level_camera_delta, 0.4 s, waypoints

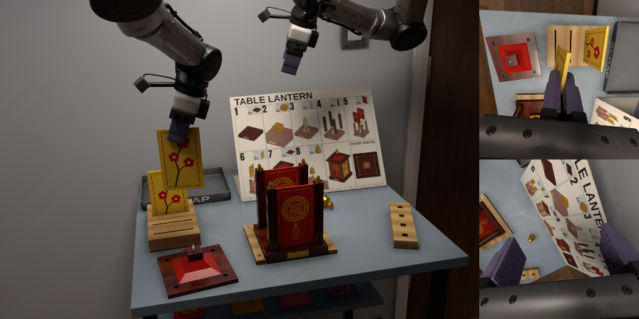R 120 225 1257, -29 94 18, 13 -14 98, 94. L -155 321 983, -36 93 2, -2 -3 100, 3. Base. Camera 593, -2 36 93, 100 6 0

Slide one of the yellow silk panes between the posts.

R500500500 L585452498499548500497 B500500500
